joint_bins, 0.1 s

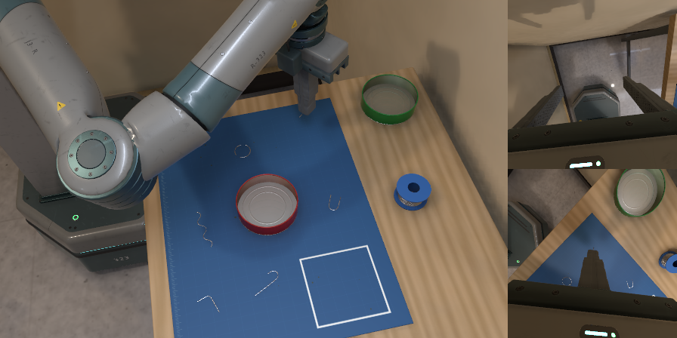R joints 50 65 -38 110 79 -104 -3, 537 -455 69, 6 3 -100, 61 -79 1, 0. L joints 97 7 -79 76 -86 103 -109, 639 -45 210, 0 0 -100, 0 -100 0, 128. Torso joints 626. Camera 385 -1010 734, 5 56 -83, 98 -19 -7

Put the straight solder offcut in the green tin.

136 120 123 116 124 130 129 0 128 128 128 128 128 128 128 255 128
